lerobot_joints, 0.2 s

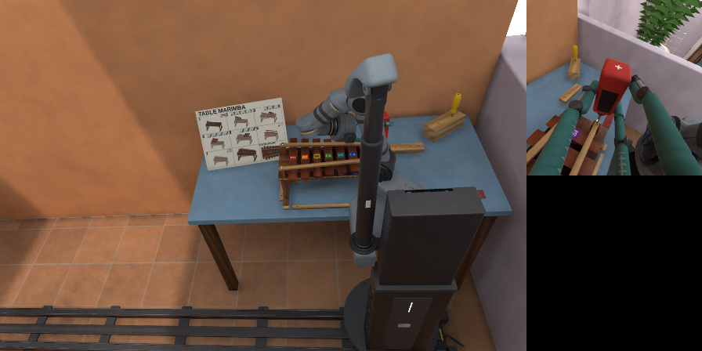R joints -37 -35 6 132 -83 135 -133, 336 58 378, 25 -91 -33, -41 -41 81, 60. Torso joints 745. Base. Camera -740 295 1329, 67 15 -73, 6 -99 -15
{"j1.pos": -36.9, "j2.pos": -34.7, "j3.pos": 5.6, "j4.pos": 132.3, "j5.pos": -83.2, "j6.pos": 134.7, "j7.pos": -132.9, "grip.pos": 47, "t1.pos": 745.1, "forward.pos": 0.0, "left.pos": 0.0, "turn_left.pos": 0.0}

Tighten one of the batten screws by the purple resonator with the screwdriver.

{"j1.pos": -36.4, "j2.pos": -34.7, "j3.pos": 5.9, "j4.pos": 132.6, "j5.pos": -82.2, "j6.pos": 133.5, "j7.pos": -132.0, "grip.pos": 40, "t1.pos": 744.7, "forward.pos": 0.0, "left.pos": 0.0, "turn_left.pos": 0.0}
